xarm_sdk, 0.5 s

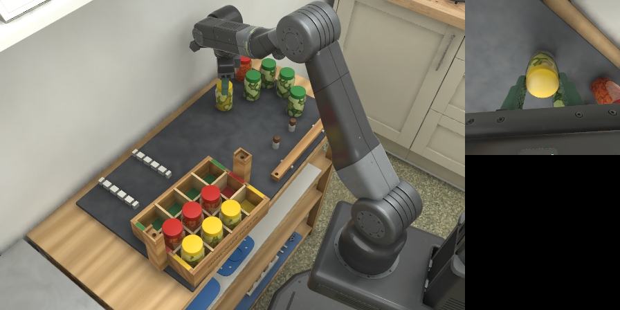R 608 -303 105, 0 0 -100, 48 -88 0, 47. Base. Camera 158 679 1056, 25 -59 -77, -91 -42 3
arm.set_servo_cartesian([607.7, -303.2, 104.5, 179.8, 0.1, 28.8])
arm.set_gripper_position(366)
base.move(0.0, 0.0, 0.0)

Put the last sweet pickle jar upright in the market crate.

arm.set_servo_cartesian([597.4, -288.1, 197.0, 180.0, -0.1, 28.8])
arm.set_gripper_position(289)
base.move(0.0, 0.1, 0.0)
